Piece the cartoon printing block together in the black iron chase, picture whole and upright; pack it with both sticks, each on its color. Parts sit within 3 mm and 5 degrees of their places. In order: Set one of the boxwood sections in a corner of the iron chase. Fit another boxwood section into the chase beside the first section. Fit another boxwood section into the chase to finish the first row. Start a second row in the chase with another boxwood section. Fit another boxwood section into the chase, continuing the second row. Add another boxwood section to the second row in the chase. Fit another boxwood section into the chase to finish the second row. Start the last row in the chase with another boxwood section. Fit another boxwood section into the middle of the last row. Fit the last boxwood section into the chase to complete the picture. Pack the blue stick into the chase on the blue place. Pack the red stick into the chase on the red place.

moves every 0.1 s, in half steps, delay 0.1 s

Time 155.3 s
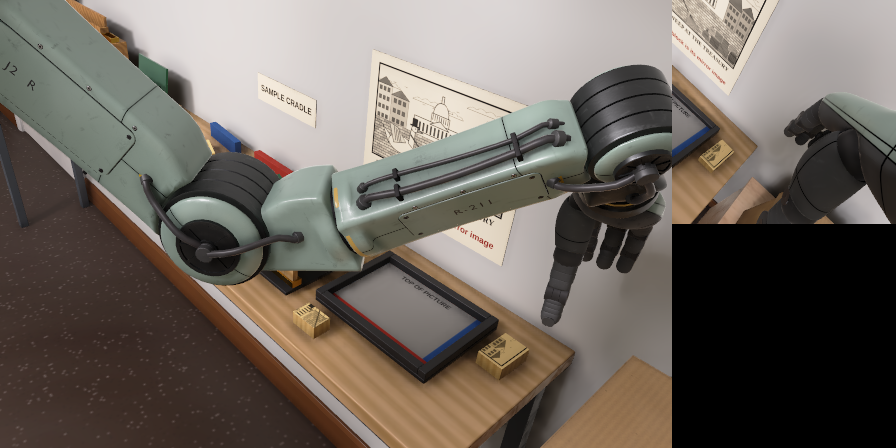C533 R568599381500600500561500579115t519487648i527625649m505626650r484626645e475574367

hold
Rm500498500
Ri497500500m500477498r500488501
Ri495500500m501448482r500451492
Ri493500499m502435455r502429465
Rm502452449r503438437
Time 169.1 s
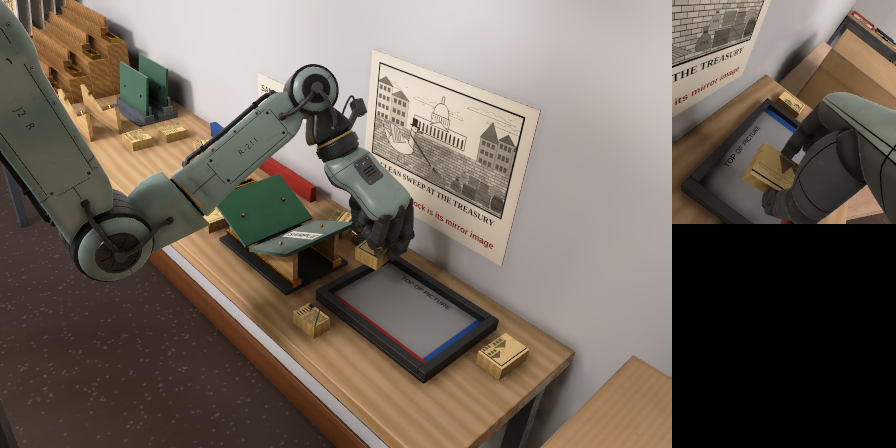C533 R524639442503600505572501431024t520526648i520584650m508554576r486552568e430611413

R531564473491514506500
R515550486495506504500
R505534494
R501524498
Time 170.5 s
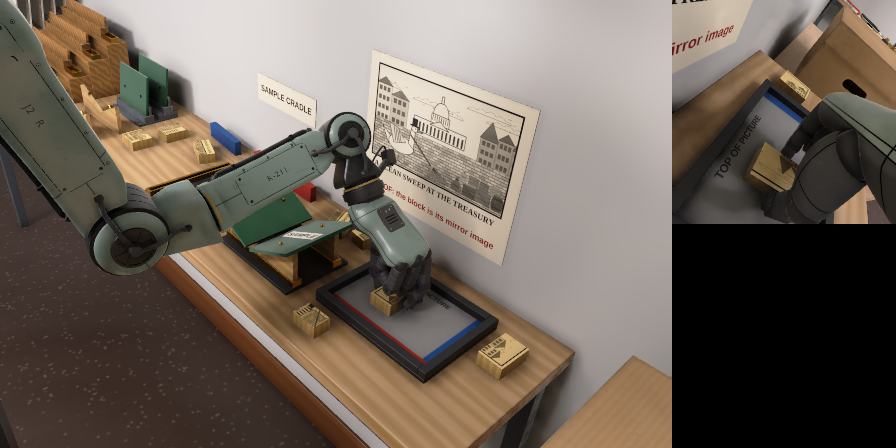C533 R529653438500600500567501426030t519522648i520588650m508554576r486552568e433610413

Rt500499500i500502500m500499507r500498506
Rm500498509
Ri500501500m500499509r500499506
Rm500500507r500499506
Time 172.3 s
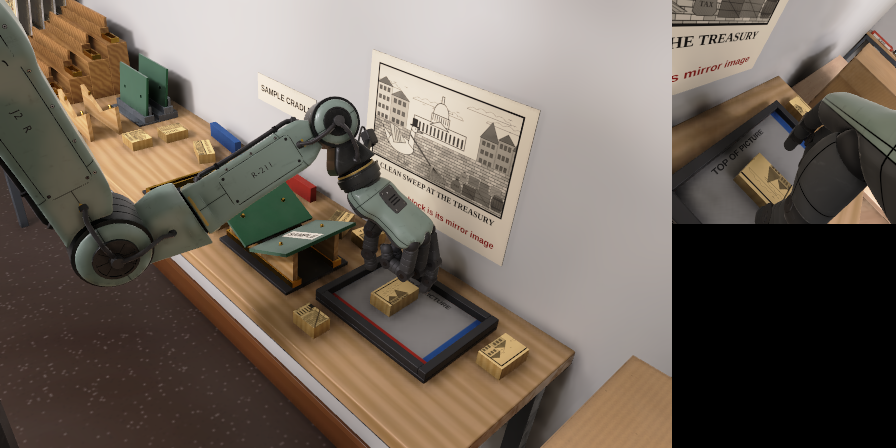C533 R529643438501600504590501457054t519506649i520606650m508552589r487549579e425613406

R502492497510434497500
R501494496508434499500
R501492498508434499500
R501492498509436501500
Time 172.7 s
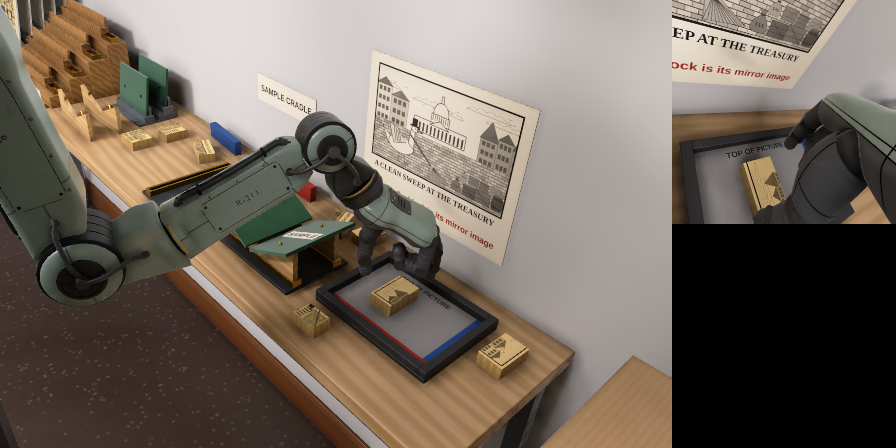C533 R529641438499600509600500507055t519506649i520606650m508552589r487549579e423614401

R502494497508434503500
R504498498508432503500
R504504498508440503500
R501510498505456504500
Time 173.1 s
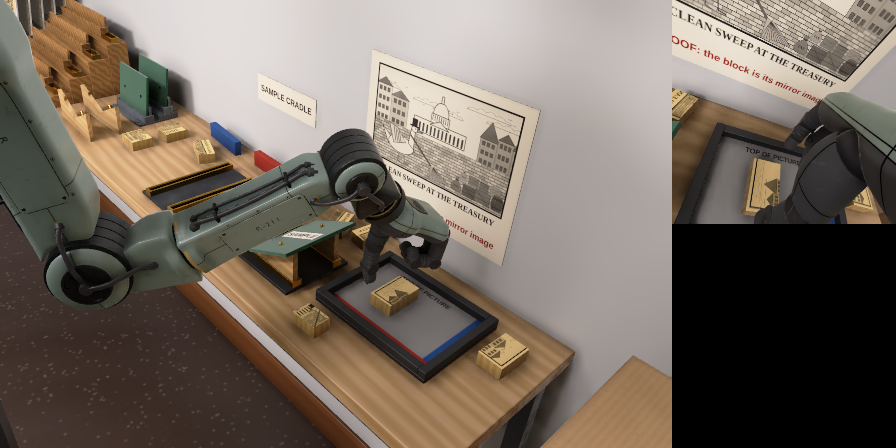C533 R529640437492599512584500554055t519506649i520606650m508552589r487549579e431612399

R500510500503476502500
R500506500
R500500500502498501500
R500500500
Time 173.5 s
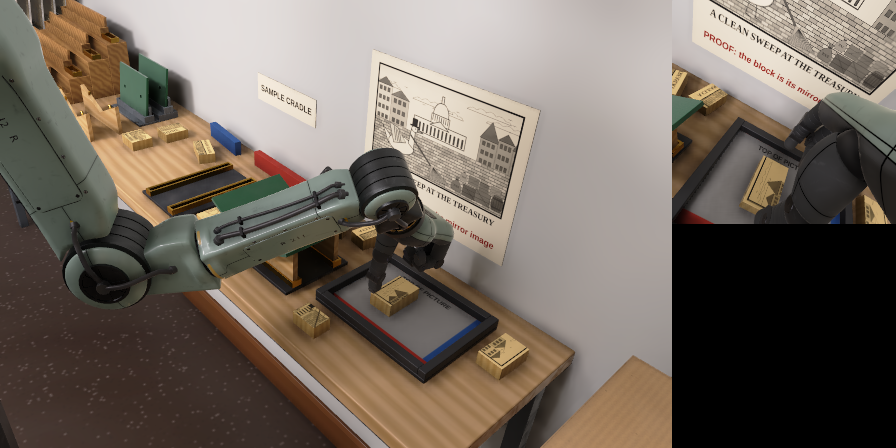C533 R529641437489599513574500567055t519506649i520606650m508552589r487549579e434611398

hold
R503510500
R504526501
R506536499500498500500
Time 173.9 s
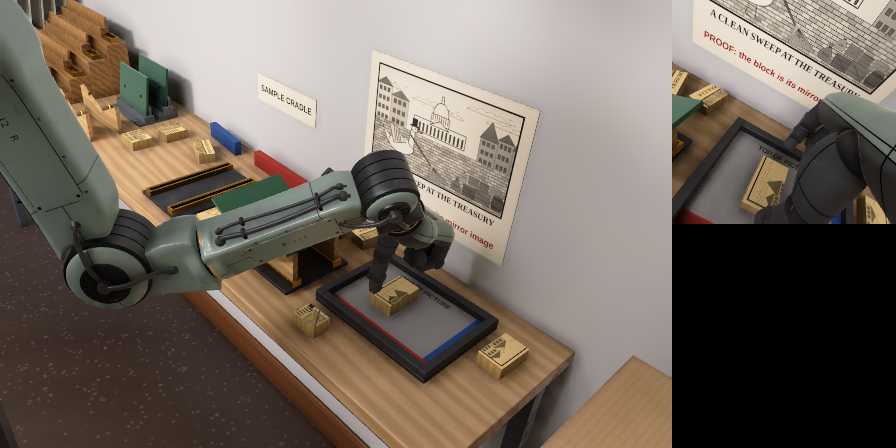C533 R529643437488598513574500567055t519506649i520606650m508552589r487549579e434611398

R503542500
R503536500
R500528500
R500516500t500505500i500496500
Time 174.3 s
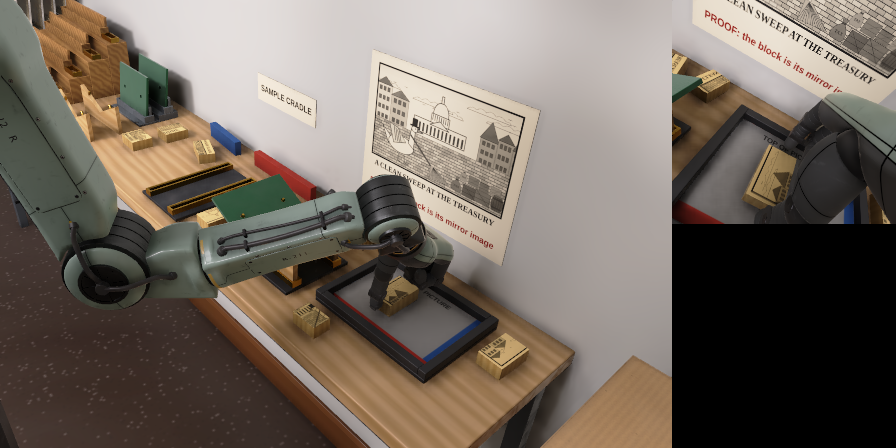C533 R530651437488598513573500568055t519506649i520606650m508552589r487549579e434611398

R500508500t500506500i500495500
Rt500506500i500495500
R500502500t501505500i500495500
Rt501505500i500495500
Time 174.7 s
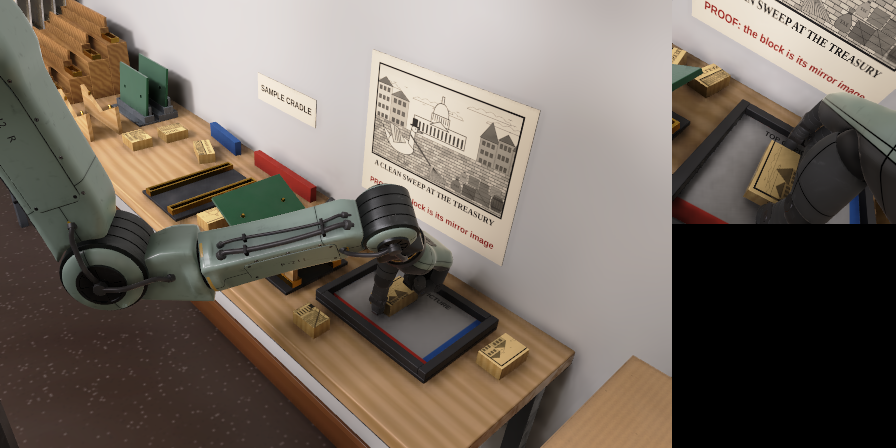C533 R530653437488598513573500568047t519511649i520602650m508552589r487549579e433612398

Ri500495500
Rt500501500i500498500
Rt500505500i501495500m500500499r500500499
Rt500509500i501491500m500500496r500500496
Rt500511500i501490500
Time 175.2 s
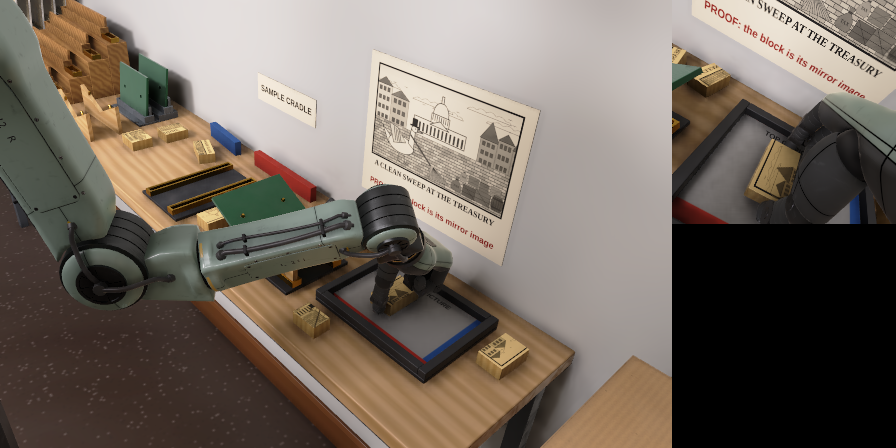C533 R530653437488598513574500568043t520514649i520598650m508552588r487549578e433612398

Rt500511499i500489499m500500496r500500496
R500490500m500500496r500500497
R499474502500504500500i501489499m500500496r500500497
R502462504500514500500m500500496r500501497
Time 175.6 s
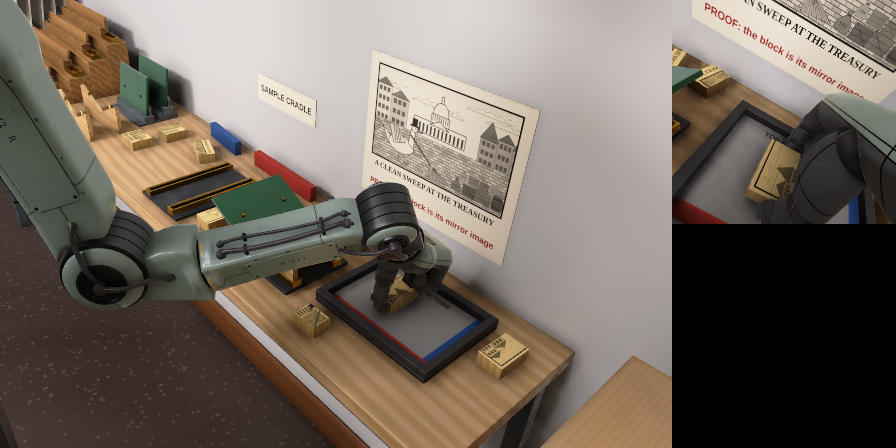C533 R530651437488598513574500567042t519514649i519598650m508552583r487549574e433612398

R503458507500530500500
R503466510500546500500m500500496r500501497
R502480514500556500500
R504488515500562500500m500500497r500501497
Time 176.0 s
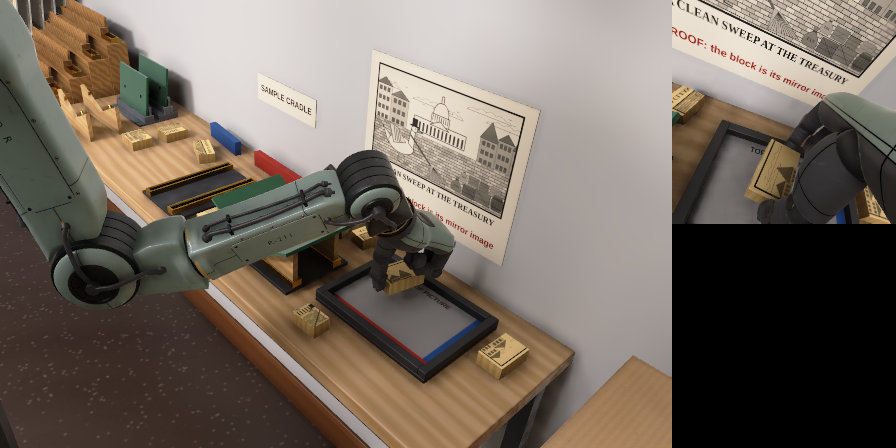C533 R531644440493598516592500540042t519514649i520598650m508552578r487550570e428613400

R504492515500562500500m500501498
R506494516498562499500
R504494515498562499500m500501498r500501499
R504494515500562500500
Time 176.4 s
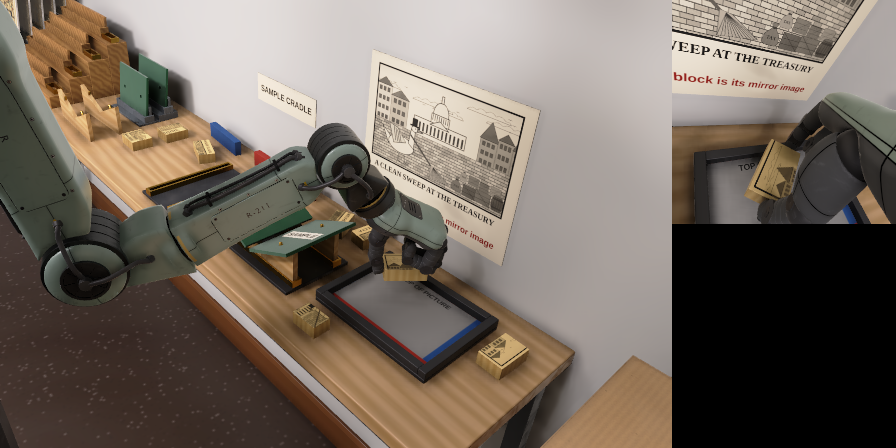C533 R532642443501598517600500493043t519514649i520598650m508553576r487551568e424614403

R504494515500560500500
R506496516500562500500
R504496518500566500500
R504498518500564500500
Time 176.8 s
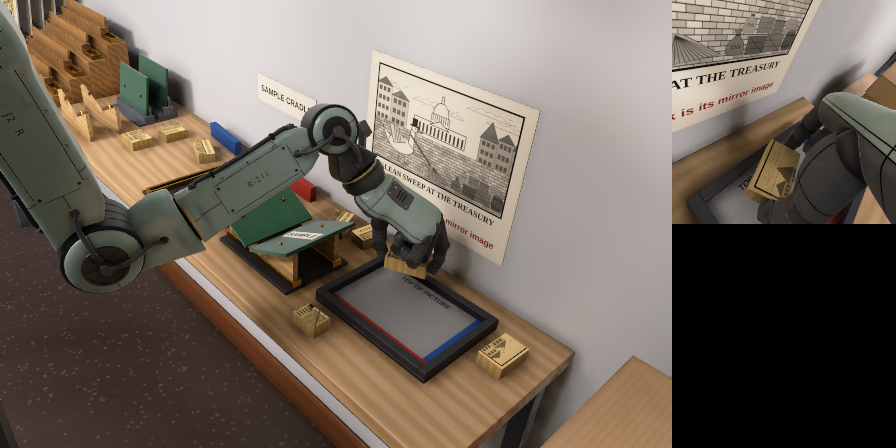C533 R534641446510598516585500448043t519514649i520598650m508554575r487552568e429612409

R504504515499550502500
R503506510499534502500
R502504504500518500500
hold
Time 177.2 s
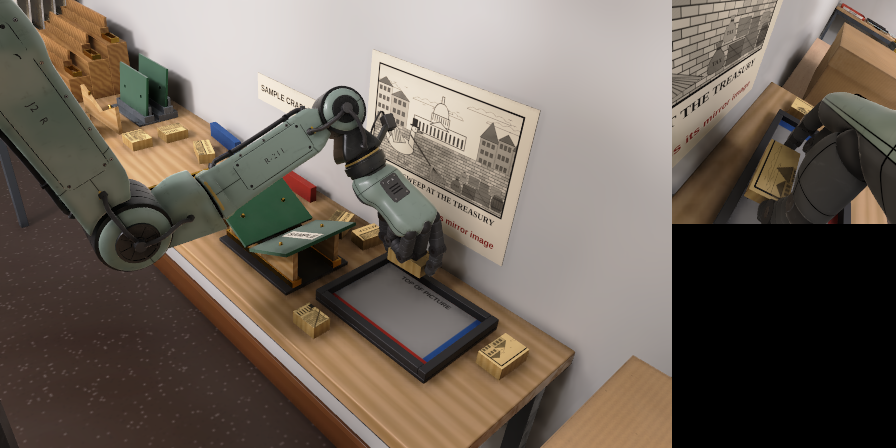C533 R535642448514598512567500426043t519514648i520598650m508554575r487552568e434609415

hold
hold
R496514499
R491530499500502500500
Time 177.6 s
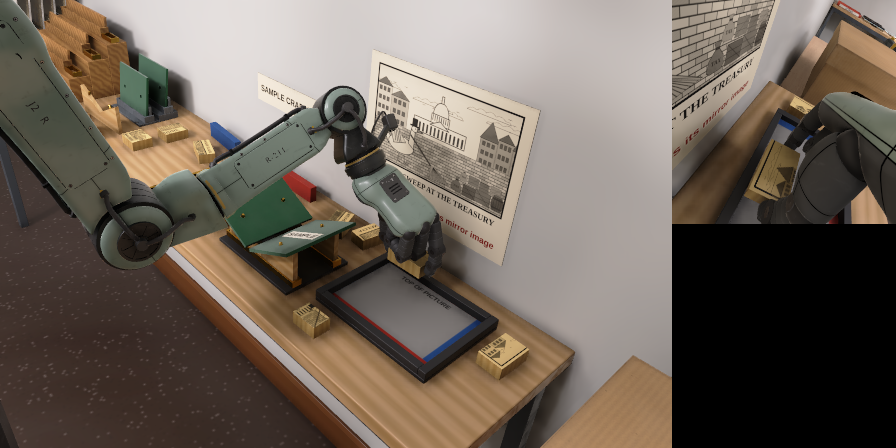C533 R534643448514598512567500426043t519514648i520598650m508554575r487552568e433610415

R491538499
R496536499
R499530502
R503522502
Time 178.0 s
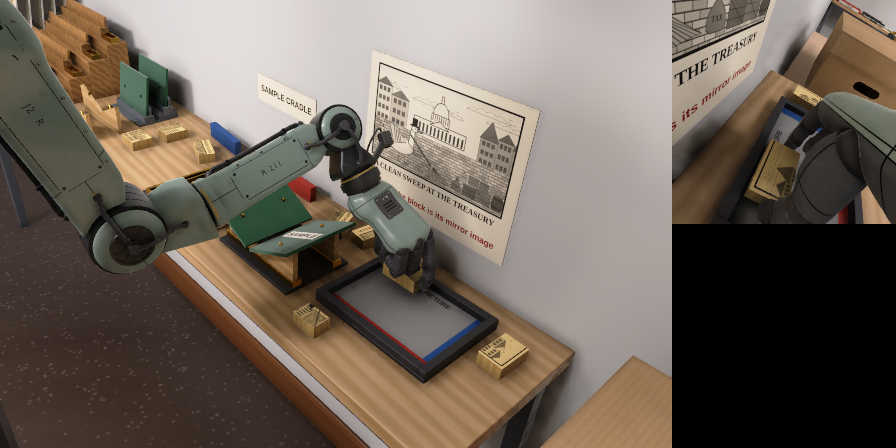C533 R533651448514598512566500425043t519514648i520598650m508554575r487552568e432610414

R503514502t502511499
R503506502t501508500i500492500
R503502502t500503500i500497500
Rt500499500i500501500
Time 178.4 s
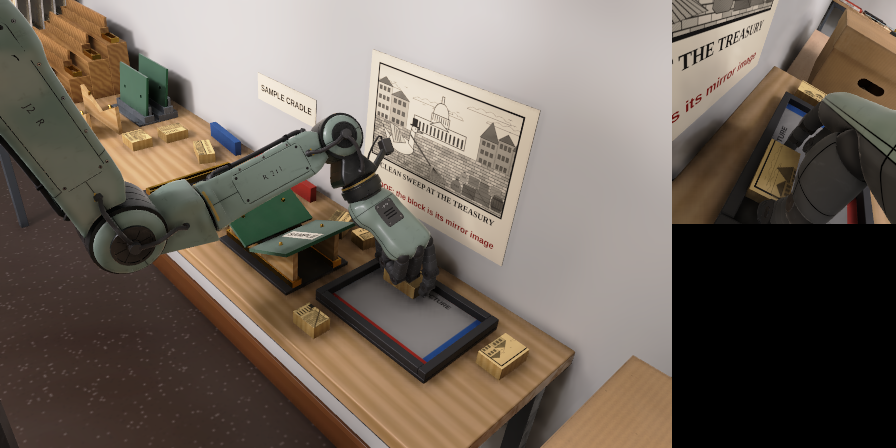C533 R534653449514598512566500425044t519513649i519598650m508554575r487552568e432610414

hold
Rt501499500i501501500
hold
Rt500498500i500502500
Rt500497500i500502500
Rt500498500
Rm500499506r500498505
R498500499502500501500m500498509r500499506
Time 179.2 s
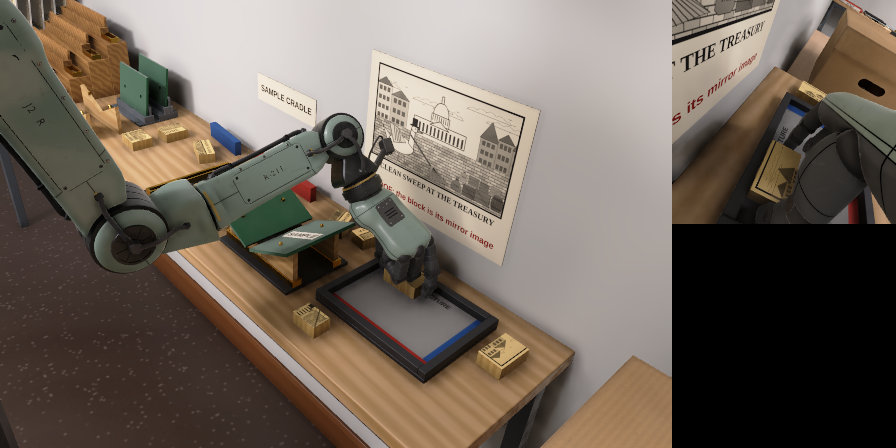C533 R534653449514598512566500425048t519510649i520602650m508553576r487551569e432610414

R500496497507500507500t500501500m500499510r500499506
R502492497515500513500m500500508r500499506
R504490498520500517500m500501505r500499505
R501490498520500520500m500500503r500499505
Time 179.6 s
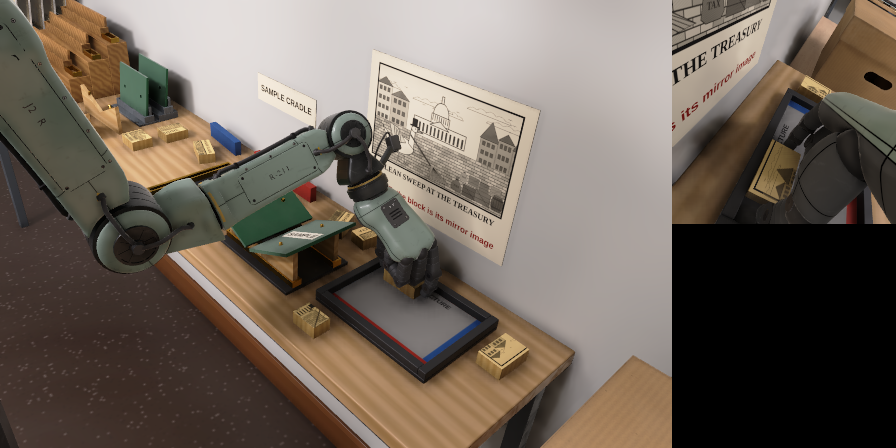C533 R534652449505598522566513426047t519510649i520602650m508552588r487549577e435610413

R495490506515500513500m500500502r500499503
R487494515509500509500
R484498518
R484500518502500501500
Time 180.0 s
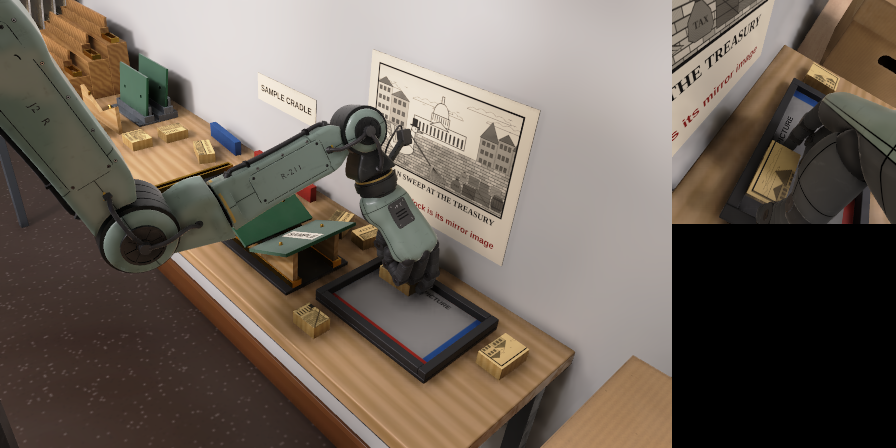C533 R532651451498596529564523427047t519511649i520602650m508552589r487548580e436609414

R488500513
R494500508
R498500503
R499500502
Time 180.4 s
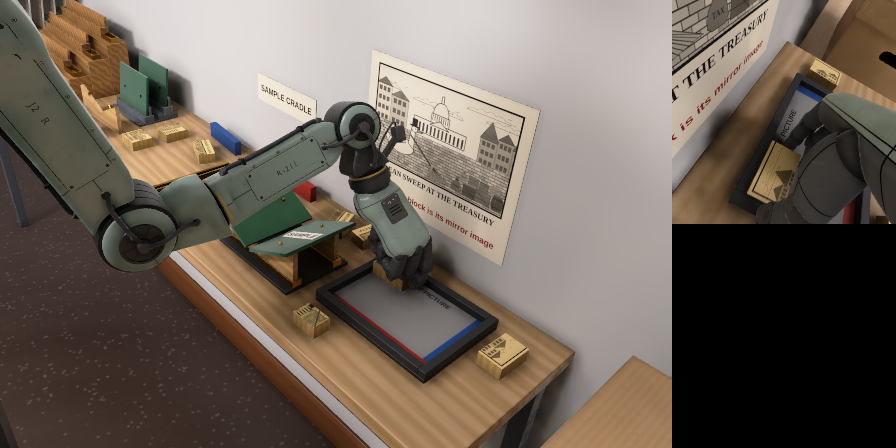C533 R530651454498596529564524427048t519511649i520602650m508552589r487548580e436609414

hold
hold
R502492497i499499500
R504484495t500502500i499500500
R501472498500498500500t501505500i500496500m500500499r500500499
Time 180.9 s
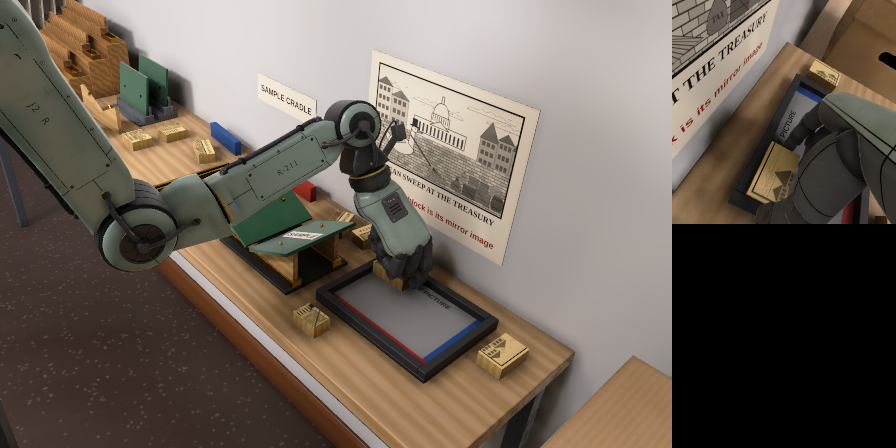C533 R530649453498596530564524427047t519511649i519602650m508552589r487548580e436609414

R495460504501496498500t501509500i501492500m500500497r500500497
R483440513505492494500t500501500i500499500m500500501r500501500
R469426522507486490500t500498500i500501500m500500501r500500501
R454418536509478487500
